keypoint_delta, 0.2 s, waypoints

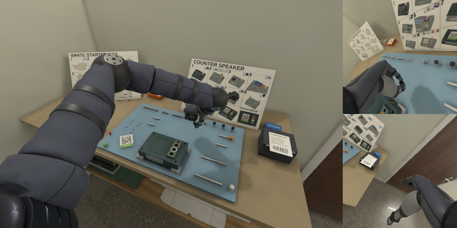R 500 247 125, 0 100 0, 54 0 84, 96, tips 15 -12 123, 21 106 124, 4 106 125, -13 107 122, -28 104 102. L 108 456 536, 0 100 3, 43 3 -90, 1, tips 15 -35 124, 16 -59 126, 6 -44 66, -10 -42 58, -22 -41 53. Base. Head 33 37. Camera 559, 0 60 80, 100 0 0

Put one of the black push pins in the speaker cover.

R499500500501499500501499500 L457500440497500497501501488t501490497i501510497m500499498r500499498l500500499 B500500500 E499500
